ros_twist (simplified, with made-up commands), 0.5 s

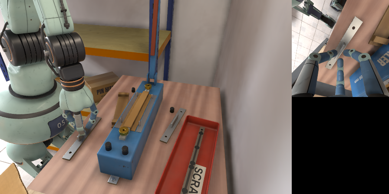R 234 -117 40, 0 0 -100, 100 5 0, 19, tips 0 -18 146, 15 9 147, -15 9 147. Base. Camera 570 -490 453, -28 79 -54, 94 33 1

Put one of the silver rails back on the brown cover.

twist: {linear: {x: 0.000, y: 0.000, z: -0.022}, angular: {x: 0.00, y: 0.00, z: 0.00}}
gripper: {position: 0.017}
thumb: {thumb_x: 0.000, thumb_y: 0.004, thumb_z: 0.000}
index: {index_x: -0.005, index_y: -0.003, index_z: 0.000}
middle: {middle_x: 0.004, middle_y: -0.002, middle_z: 0.000}
cmd_vel: {linear: {x: 0.000, y: 0.000}, angular: {z: 0.000}}
